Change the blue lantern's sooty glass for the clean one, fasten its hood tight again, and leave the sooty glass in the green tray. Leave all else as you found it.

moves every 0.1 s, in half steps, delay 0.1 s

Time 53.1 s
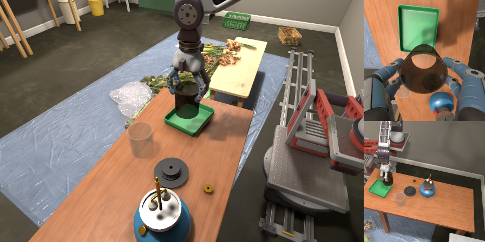C544 R507612399500600500588500452072t519454647i518542647m482542647r482455646e588505378

R517556577500510500500i501480497m501480497r501522497
R513550565500510502500i501480497m501480497r501522497
R510540549502510502500i501480497m501480497r501522497
R508530535502510500500i501480497m501480497r501522497
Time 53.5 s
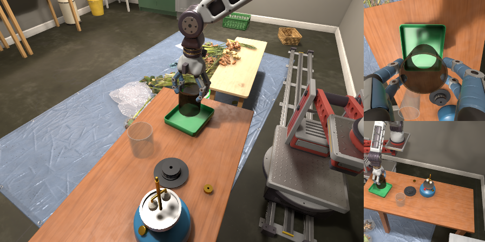C544 R510622412500600499584500446072t518454647i518542647m482542647r482455646e586509385

R504518518i501480497m501480497r501522497
Ri501480497m501480497r501522497
Ri501480497m501480497r501522497
R500498500500502500500i501480497m501480497r501522497
Ri501480497m501480497r501522497
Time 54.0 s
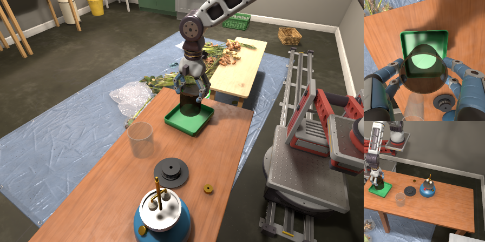C544 R510625415500600500582500443072t518454647i518542647m482542647r482455646e585511388

Ri501480497m501480497r501522497
R500502500i501480497m501480497r501522497
R500518500i501480497m501480497r501522497
R500536500i501480497m501480497r501522497
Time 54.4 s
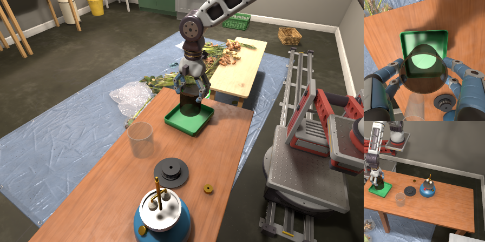C544 R510626415500600500582500442072t518454647i518542647m482542647r482455646e585511388

R500542500i501480497m501480497r501522497
R500538500i501480497m501480497r501522497
R500530500i501480497m501480497r501522497
R500522500i501480497m501480497r501522497
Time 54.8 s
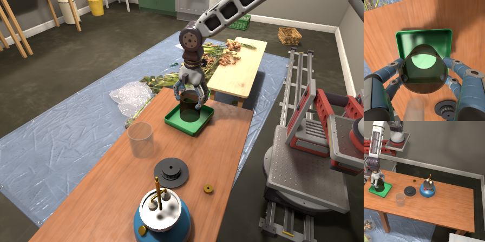C544 R511635415500600500582500442072t518454647i518542647m482542647r482455646e581515389

R500510500i501480497m501480497r501522497
Ri501480497m501480497r501522497
Ri501480497m501480497r501521497
Ri501480497m501480497r501521497
R500500500i501480497m501480497r501521497
Ri501480497m501480497r501521497
Ri501480497m502480497r501521497
Ri502480497m502480497r502522497
Ri502480497m502480497r502522497
Ri502480497m502480497r502522497
Ri502480497m502480497r502521497
Ri502480497m502480497r502521497
Ri501481498m501481498r501520498
Rt500505500i501491500m501491500r501510500
Rt500499500i500500501m500500501r500500501
Ri500501500m500501500r500499500
hold
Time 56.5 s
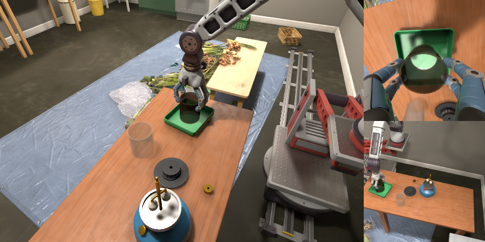C544 R510636415500600500582500443076t518453647i518544647m482544647r482453646e581516389

Rt500499500i500500499m500500499r500500499
Ri500501500m500501500r500499500
Rt500497500i500503500m500503500r500497500
Rt500497500i500503500m500504500r500497500
Rt500498500i500503500m500503500r500498500
Rt500502500r500501500
R500484500500496500500t500499500i500504500m500504500r500498500
R500460500500492500500t500495500i500507500m500507500r500495500
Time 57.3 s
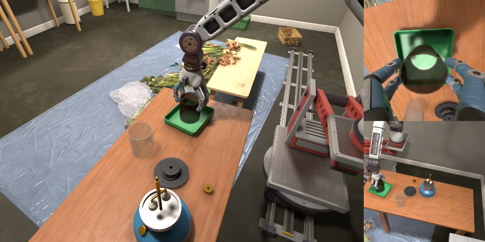C544 R510636415500600500582500443081t518451647i518548647m482548647r482451646e581516389

R495450494500492500500t500491500i500510500m500510500r500491500
R488458487500492500500r500493500
R471470473500490500500
R453480455500490500500
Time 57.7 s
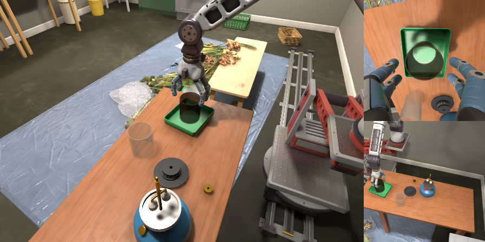C544 R509627413500600500585500448099t518442647i518557647m482557647r482443646e583512387

R435490439500490500500
R423492428500490500500
R419496423500490500500
R418496421500490500500
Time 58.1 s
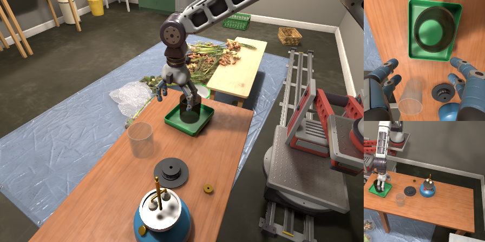C544 R492624398500600500590500456100t518442647i518558647m482558647r482442646e575519379

R418496421500490500500
R419498423498490502500
R425500428498490502500
R434504437500492500500
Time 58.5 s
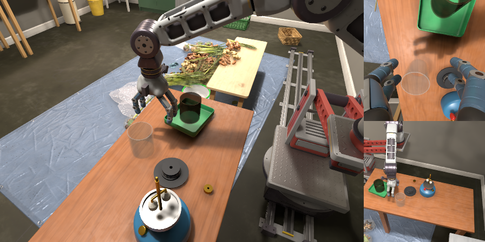C544 R477624383500600500592500462100t518442647i518558647m482558647r482442646e568528373

R446508450500492500500
R460514464500490502500
R475510479500492502500
hold
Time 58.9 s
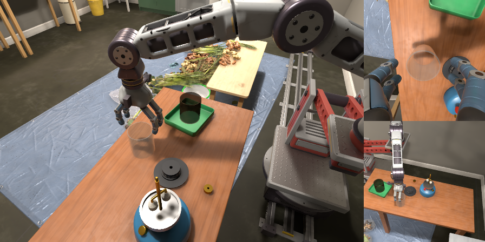C544 R467626373500600500595500468100t518442647i518558647m482558647r482442646e559543367

R498500498
hold
Rt500502500r500501500
R500516500t500505500i500497500m500497500r500504500
R498542498i500495500m500496500r500505500
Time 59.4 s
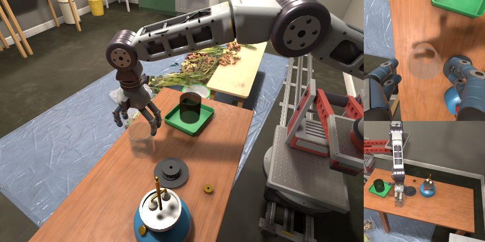C544 R467626373500600500595500469099t518443647i518558647m482558647r482443646e559544367

R498556498
R500552498t500500501r500504500
R500534500t500505501i500491501m500491501r500511501
R500516500t500500499i500499500m500499500r500500501
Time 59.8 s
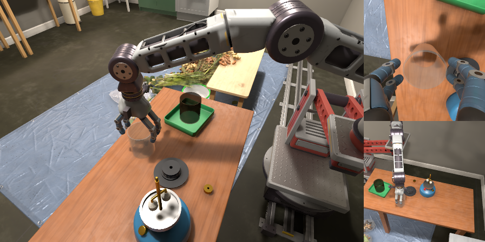C544 R466635372500600500595500469091t518446647i518554647m482554647r482447646e558548367

Rt500502499i500494500m500495500r500504500
Rt500497499i500501499m500502499r500499499
Rt500502500i500497499m500498499r500504499
Rt500505501i500495500m500496500r500504500
